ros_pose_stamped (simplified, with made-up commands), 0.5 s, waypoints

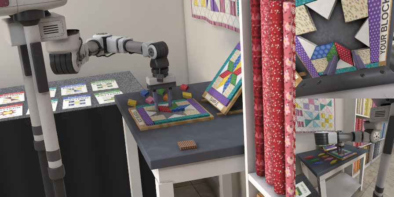R 597 -61 31, 1 0 -100, -98 18 -1, 46. Base. Camera -121 -1822 619, 33 90 -28, 92 -37 -9
pose: {position: {x: 0.5970, y: -0.0612, z: 0.0309}, orientation: {x: -0.642, y: 0.767, z: -0.003, w: 0.003}}
gripper: {position: 0.0455}
base: {forward: 0.0000, left: 0.0000, turn_left: 0.000}

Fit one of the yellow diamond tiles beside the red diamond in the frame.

pose: {position: {x: 0.5914, y: -0.0481, z: 0.0509}, orientation: {x: -0.642, y: 0.767, z: 0.002, w: 0.002}}
gripper: {position: 0.0525}
base: {forward: 0.0003, left: -0.0006, turn_left: 0.000}
